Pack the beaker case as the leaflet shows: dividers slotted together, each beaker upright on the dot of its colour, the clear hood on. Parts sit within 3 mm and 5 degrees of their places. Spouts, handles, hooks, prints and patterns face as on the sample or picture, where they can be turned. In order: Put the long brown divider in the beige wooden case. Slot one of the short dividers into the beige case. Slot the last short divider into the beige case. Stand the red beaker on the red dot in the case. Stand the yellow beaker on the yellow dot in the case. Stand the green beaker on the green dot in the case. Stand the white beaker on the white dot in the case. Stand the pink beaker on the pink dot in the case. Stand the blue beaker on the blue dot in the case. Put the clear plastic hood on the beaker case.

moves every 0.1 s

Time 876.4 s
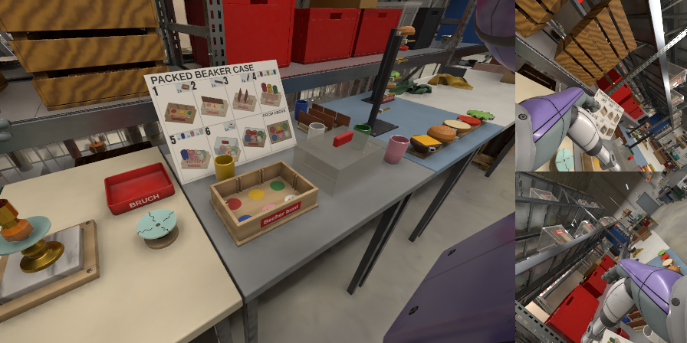C536 R537486359448507585585490552096t515488623i521606624m504606625r487607622e601529302 L427530298589510545545499411096t515512623i521394624m504394625r487393622e404584207 E462536

hold
R500498500 L500498500
R501492499e501492499 L500492500e499490498
R501484499e502483497 L501484499e498481495
R501478499e503476496 L501478499e498476496
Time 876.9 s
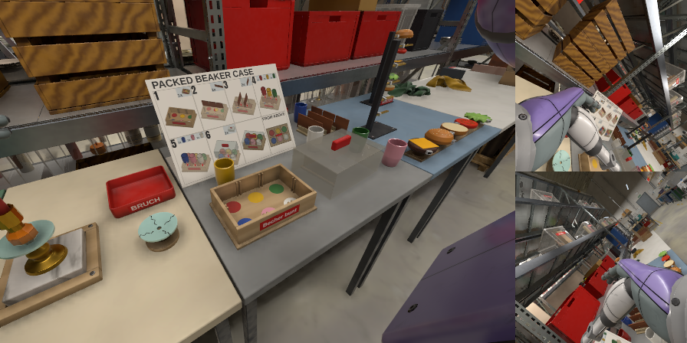C536 R536486359448507585585490552096t515488623i521606624m504606625r487607622e601529302 L426530299589510545545499411096t515512623i521394624m504394625r487393622e403584207 E462536

R500474499e503471494 L500474500e498474499
R500474499e503471494 L500474500e498474499
R500477500501500501500e502474495 L500477500e499477498
R500481500e502478496 L500481500e500480498
R500481500500500500500e502477496 L500480500501500501500e501479498
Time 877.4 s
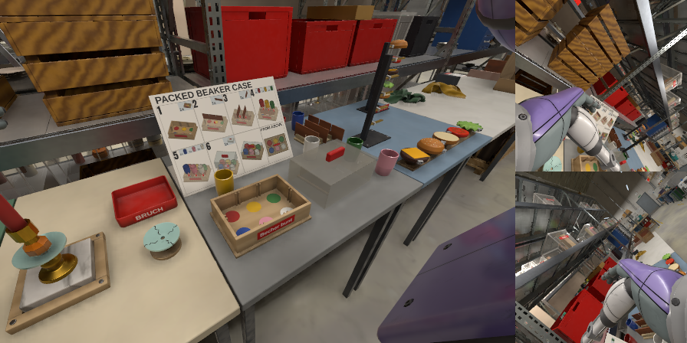C536 R535483361448506585585490552096t515488623i521606624m504606625r487607622e600525301 L425527300589511545545499411096t515512623i521394624m504394625r487393622e400581208 E462536

R500480500e502476497 L500479500e501478498
R500479500e502475497 L500479500e501477498
R500479500e502475496 L499479500e501477498
R500481500e502476496 L499482500e502479497
R500482501e502477497 L500483500e503479496
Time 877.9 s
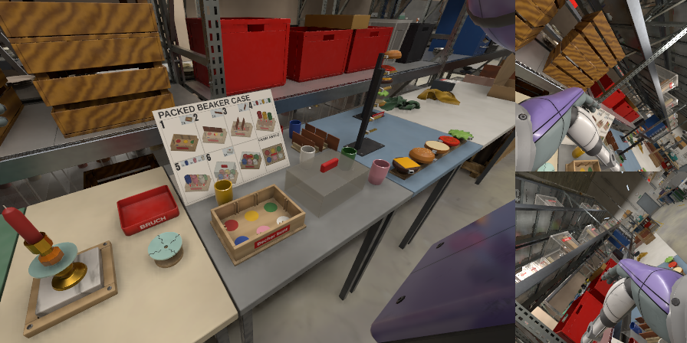C536 R533484363448506585585490552096t515488623i521606624m504606625r487607622e600524301 L423528303589511545545500411096t515512623i521394624m504394625r487393622e399581210 E462536

R499487501e502481498 L500488501499500499500e504482495
R498496502499500499500e501490500 L499496501e503490496
Re500498501
hold
L500498500
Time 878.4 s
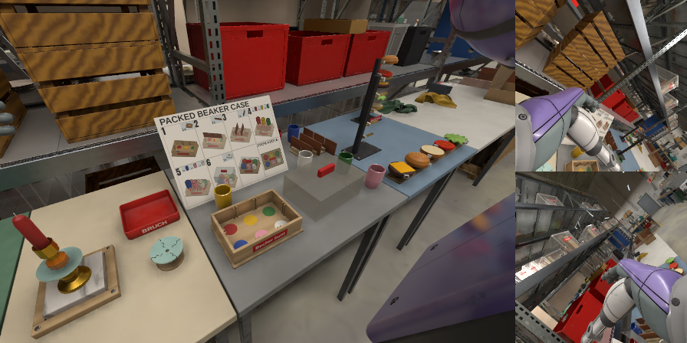C536 R532487365448507585585489552096t515488623i521606624m504606625r487607622e599523302 L422531304589510545545499411096t515512623i521394624m504394625r487393622e400581209 E462536

hold
hold
L501501500499500502500
L501505500497500509500
L500511499493499520500e485477492
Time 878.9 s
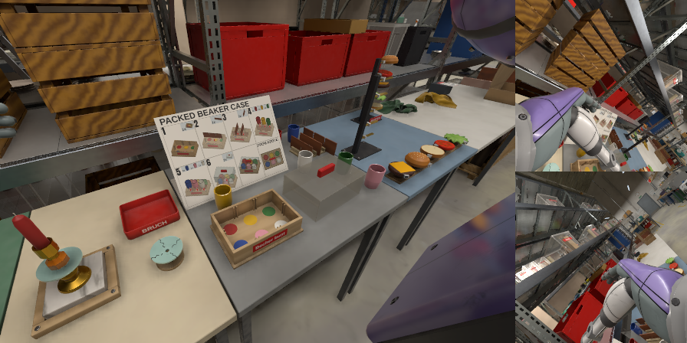C536 R532487365448507585585489552096t515488623i521606624m504606625r487607622e599523302 L422532304588516544545500411096t515512623i521394624m504394625r487393622e399579209 E462536

L494519496489498530500e478463485
R500500500 L481525489485496538500e476454478
L467527481482495540500e479452474
L456524474482493537500e484453470
L452518469483492531500e490460470
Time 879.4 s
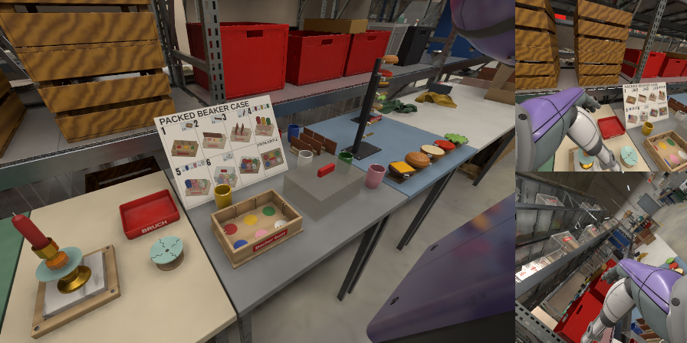C536 R532487365448507585585489552096t515488623i521606624m504606625r487607622e599523302 L405548294548581534551506414096t515512623i521394624m504394625r487393622e388556197 E462536

L457512469485493524500e495469474
L471506478490495515500e498481483
L485503489495497507500
L496501497498499502500
hold
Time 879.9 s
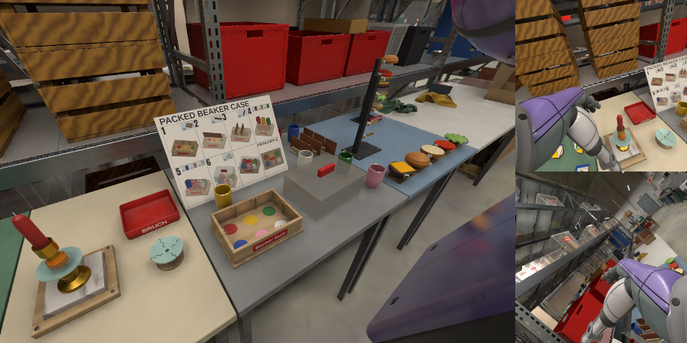C536 R532487365448507585585489552096t515488623i521606624m504606625r487607622e599523302 L393551286529592526556506417096t515512623i521394624m504394625r487393622e387547188 E462536

hold
hold
R500501501499500499500
R498507506496500496500
R494518514491499491500
R491529522486498486500e495492503 L500500500
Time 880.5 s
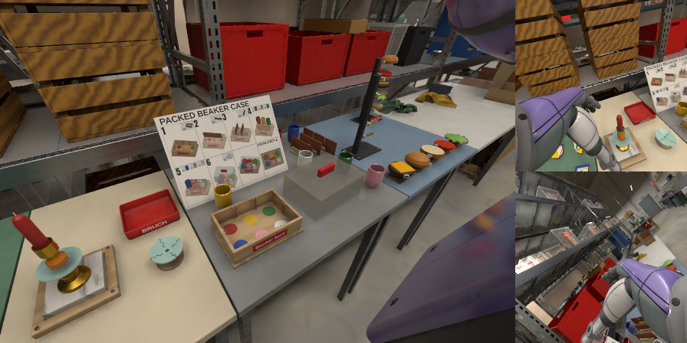C536 R531491368449517584584487554096t515488623i521606624m504606625r487607622e599521302 L393551286529592526555506417096t515512623i521394624m504394625r487393622e386547189 E462536

R489540527481497481500e492489505
R488549529477496478500e490486506
R487555528475494477500e487486508
R487557523475492478500e485488510
R489556518476491480500e484490511
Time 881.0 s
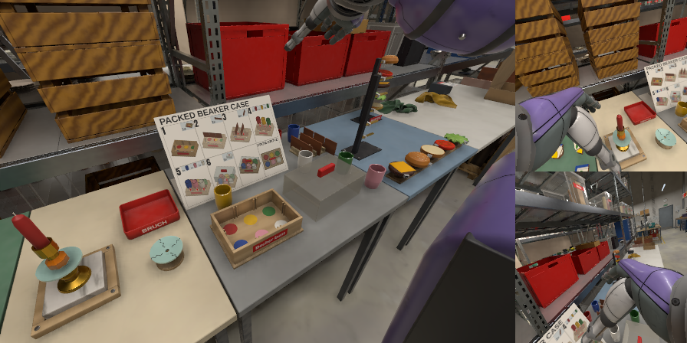C536 R525519381458567562571482568096t515488623i521606624m504606625r487607622e593515306 L393551286529592526555506417096t515512623i521394624m504394625r487393622e387547189 E462536

R490552514478490483500e483491511
R491543509482491487500e485494510
R493533505486493490500e487496509
R495521503491496494500e492498506
R498510501496498497500
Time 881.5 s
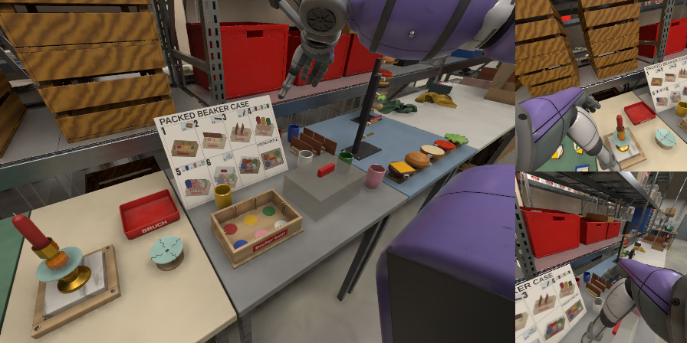C536 R521542385470590532557490581096t515488623i521606624m504606625r487607622e585512311 L393551286529592526555506417096t515512623i521394624m504394625r487393622e387547189 E462536

hold
hold
hold
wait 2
Li501500500r500511501
Li502500500m501500500r500542494
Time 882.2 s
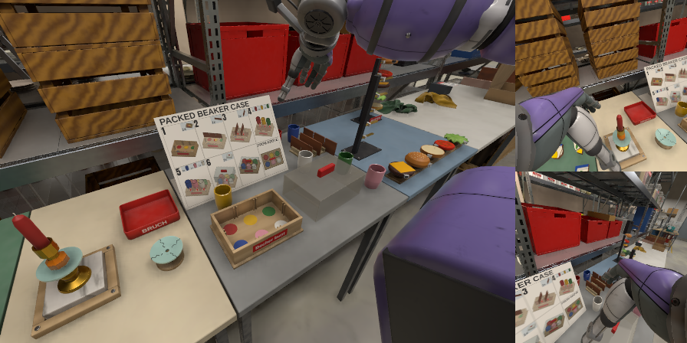C536 R521542385471590531556490582096t515488623i521606624m504606625r487607622e585512311 L393551286529592526555506417096t515512623i521394624m504394625r488396622e386547189 E462536

Li502500500m502500500r502563467
Lr503549448
Lr502522457
Lr501503478
Lr500500492
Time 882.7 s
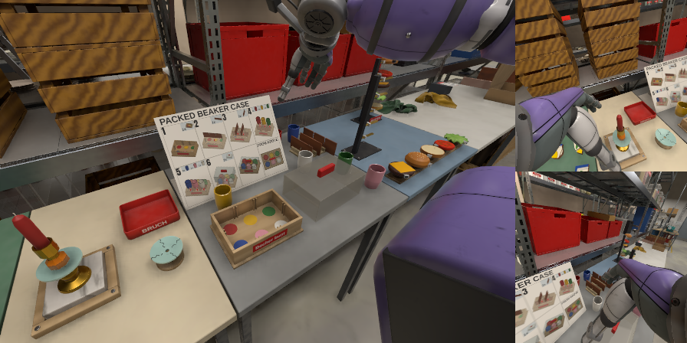C536 R521542385471590531557490582096t515488623i521606624m504606625r487607622e585512311 L393551286529592526555506417096t515512623i523394624m506394625r490461570e386547189 E462536

Lr500499496
hold
Ri501500500r500489501
Ri502500500m501500500r500458494
Ri502500500m502500500r502437467
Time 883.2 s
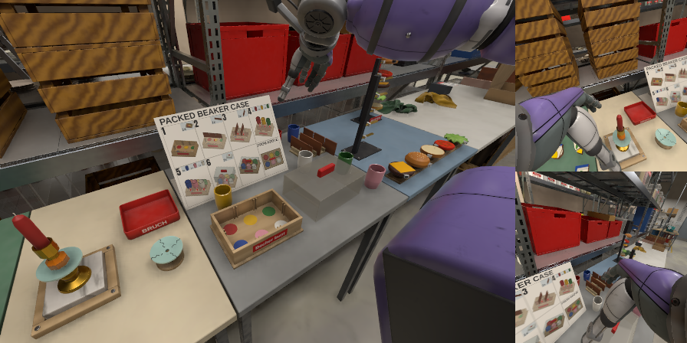C536 R521542385471590531557490582096t515488623i523605624m505606625r487575619e585512311 L393551286529592526555506417096t515512623i523394624m506394625r490460566e386547189 E462536

Rm502500500r503451448
Rr502480459
Rr501497480
Rr500499493
Rr500500495
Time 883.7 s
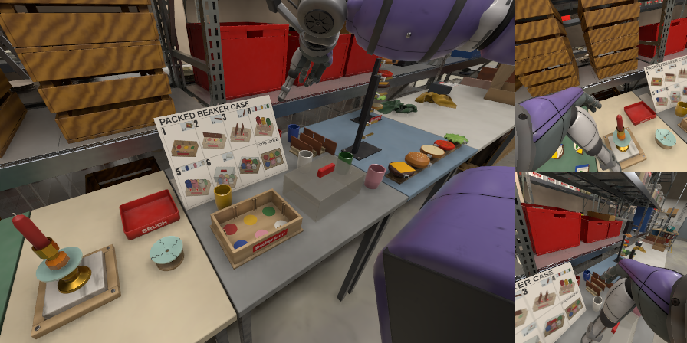C536 R521542385471590531557490582096t515488623i523606624m506606625r490539569e585512311 L393551286529592526555506417096t515512623i523394624m506394625r490460566e387547189 E462536

B500499500
B500497501
B500494502
B500491503
B499488504
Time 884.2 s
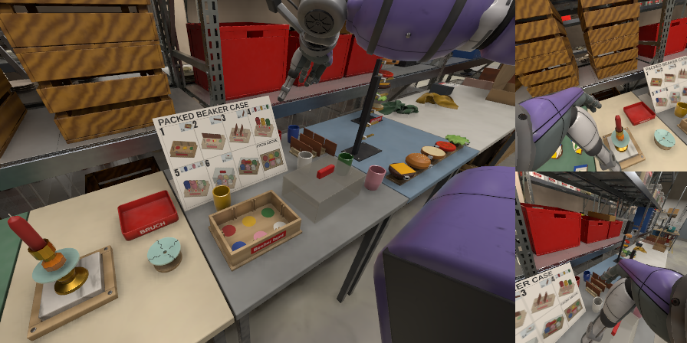C536 R521542385471590531557490582096t515488623i523606624m506606625r490540567e585512311 L393551286529592526555506417096t515512623i523394624m506394625r490460566e387547189 E462536

B499485505
B499482505
B499480506
B499477507
B499475508
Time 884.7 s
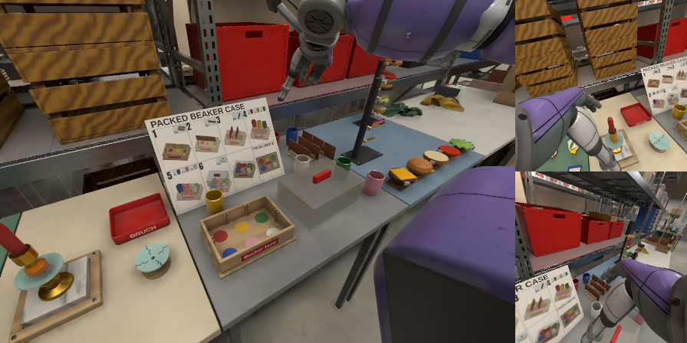C536 R521542385471590531557490582096t515488623i523606624m506606625r490540567e584512310 L393551286529592526555506417096t515512623i523394624m506394625r490460566e385547188 E462536

B499473509
B499471509
B499468510
B499467511
B499465511
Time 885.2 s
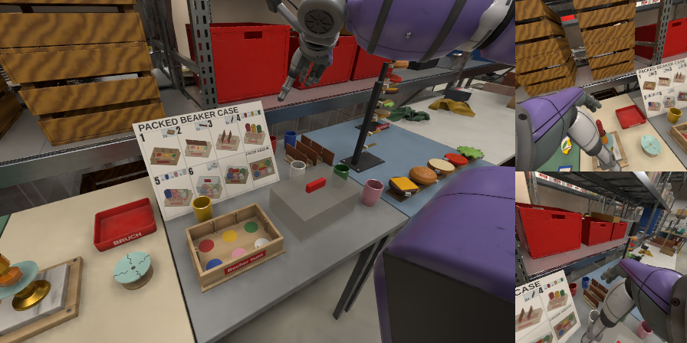C536 R521542385471590531557490582096t515488623i523606624m506606625r490540567e584512309 L393551286529592526555506417096t515512623i523394624m506394625r490460566e385547188 E462536

B499464511
B499463512
B499463512
B498462512
B498460512
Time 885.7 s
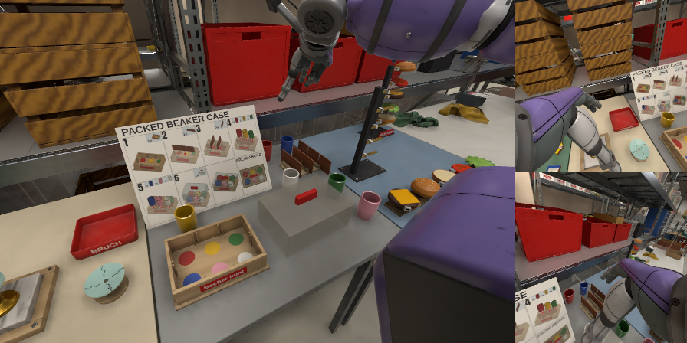C536 R521542385471590531557490582096t515488623i523606624m506606625r490540567e584512309 L393552286529592526555506417096t515512623i523394624m506394625r490460566e385547188 E462536

B499460513
B499460513
B499461513
B498461512
B498462512
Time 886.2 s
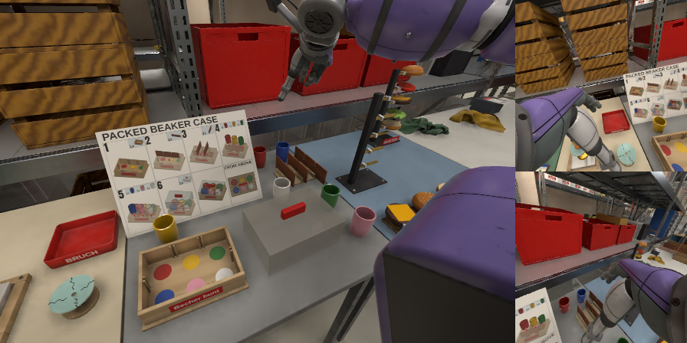C536 R521542385471590531557490582096t515488623i523606624m506606625r490540567e584512309 L393551286529592526555506417096t515512623i523394624m506394625r490460566e385547188 E462536

B499463512
B499464511
B499465511
B499467510
B499468510
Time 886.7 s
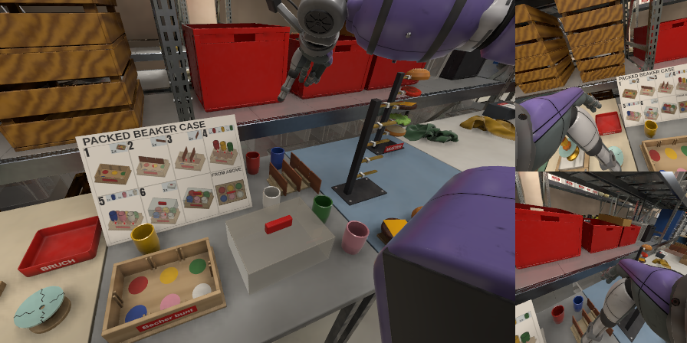C536 R521542385471590531557490582096t515488623i523606624m506606625r490540567e584512310 L393551286529592526555506417096t515512623i523394624m506394625r490460566e385547188 E462536

B499470509
B499473509
B499475508
B499478507
B499481506
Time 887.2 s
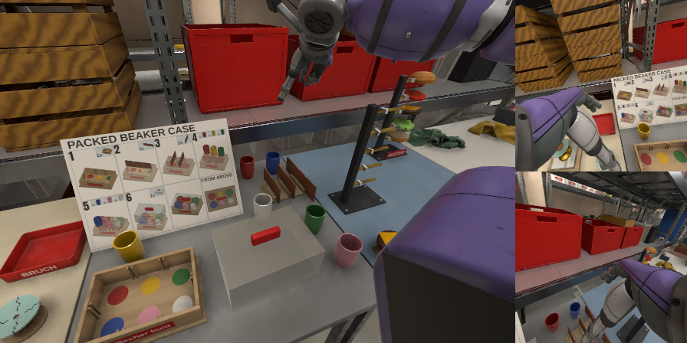C536 R520542385471590531557490582096t515488623i523606624m506606625r490540567e585512311 L393551286529592526555506417096t515512623i523394624m506394625r490460566e386547188 E462536

B499483506
B499485505
B500488504
B500491503
B500494502
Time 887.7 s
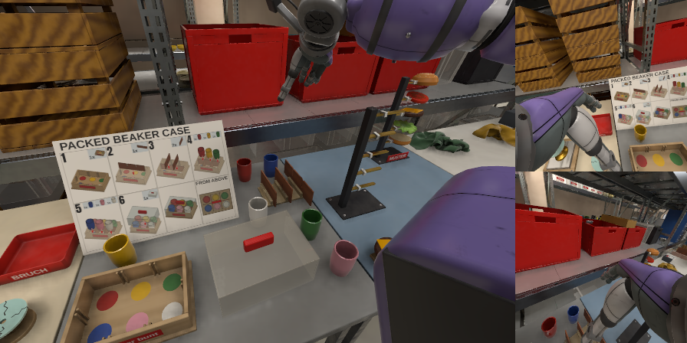C536 R520542385471590531557490582096t515488623i523606624m506606625r490540567e585512310 L393551286529592526555506417096t515512623i523394624m506394625r490460566e386547188 E462536

B500497501
hold
hold
E503502
E522514
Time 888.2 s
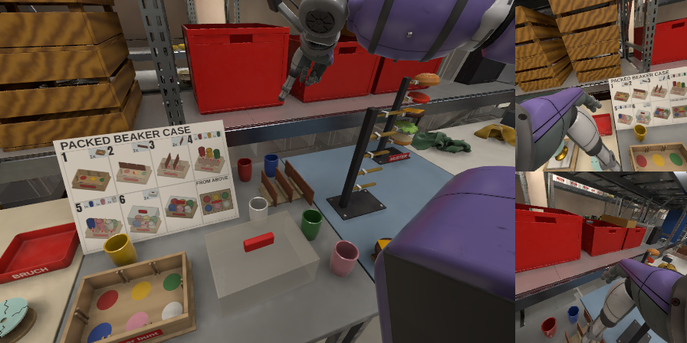C536 R522542385471590531557490581096t515488623i523606624m506606625r490540567e586512310 L394551287529592525555506417096t515512623i523394624m506394625r490460566e386547190 E463536

E551533
E580552
E595561
E586556
E558538
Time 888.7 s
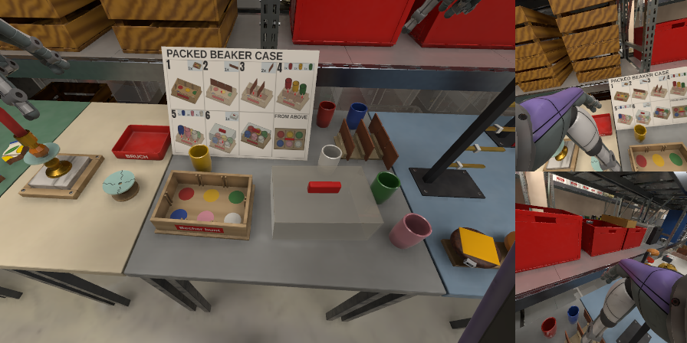C552 R583536364486590540585490552096t515488623i523606624m506606625r490540567e611506270 L426546325537592512517506402096t515512623i523394624m506394625r490460566e380541239 E486552

hold
hold
hold
hold
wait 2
R501506496501502502500t500502501i500495501m500498500
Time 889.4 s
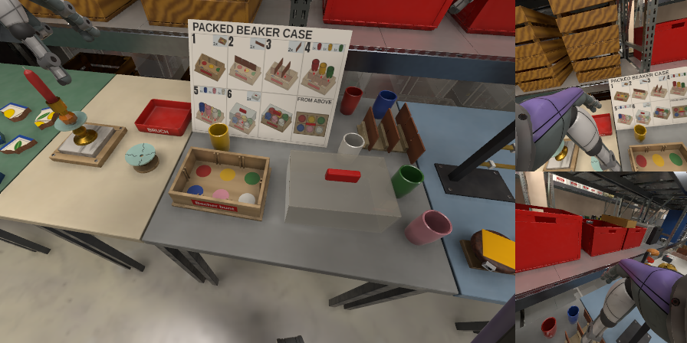C554 R591535359489590541588490546096t515488623i523606624m506606625r490540567e614505263 L433545330538592509511506401096t515512623i523394624m506394625r490460566e381541247 E490554

R502513491502503504500t500507501i500489501m500492500
R504525484503503506500t500511501i500486501m500488500
R507535478505502507500t500512501i501488500m500488500
R508543474506502508500t500512500i501489500m500488500
R509544475506502508500t500512500i500489500m500488500
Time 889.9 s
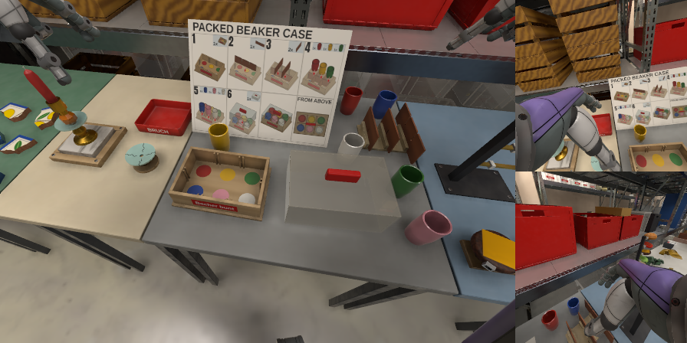C554 R594550350481585549591497541071t515502625i524587626m506591625r490540567e622526255 L433545330538592509511506401096t515512623i523394624m506394625r490460566e381541247 E490554

R510546477506502508500t500512500i500489500m500488500
R512547479505503508500t500512500i500488500m500488500e495573468
R516549484504506506500t500510500i500488500m500488500
R518548491503510504500t500509500i500488500m500488500
R517543504500513502500t500510500i500494500m500489500
